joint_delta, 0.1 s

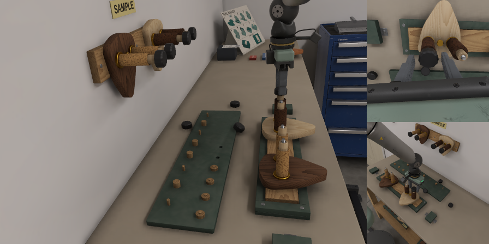R joints 12 13 -13 124 4 44 145, 400 -159 158, 0 0 -100, -12 99 1, 50. Torso joints 585. Base. Camera 430 763 482, 27 -87 -42, -96 -26 -9

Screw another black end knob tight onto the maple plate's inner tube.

R513492508477497535423500 B500500500
